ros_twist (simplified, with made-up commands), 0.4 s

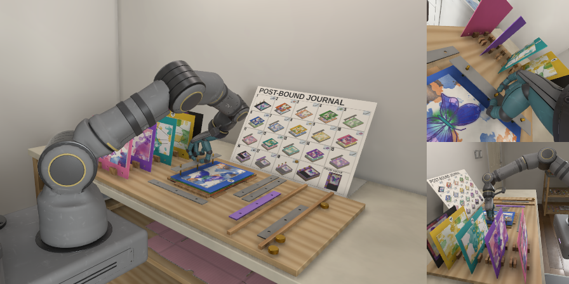R 514 64 880, -8 0 -100, -4 100 0, 7, tips 15 24 91, 15 56 91, 4 32 56. Base. Camera -280 -631 1254, 75 60 -28, 64 -77 5

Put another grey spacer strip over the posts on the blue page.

twist: {linear: {x: 0.001, y: -0.001, z: -0.033}, angular: {x: 0.00, y: 0.00, z: 0.00}}
gripper: {position: 0.000}
thumb: {thumb_x: 0.000, thumb_y: 0.000, thumb_z: 0.000}
index: {index_x: 0.000, index_y: 0.000, index_z: 0.000}
middle: {middle_x: 0.000, middle_y: 0.000, middle_z: 0.000}
cmd_vel: {linear: {x: 0.000, y: 0.000}, angular: {z: 0.000}}
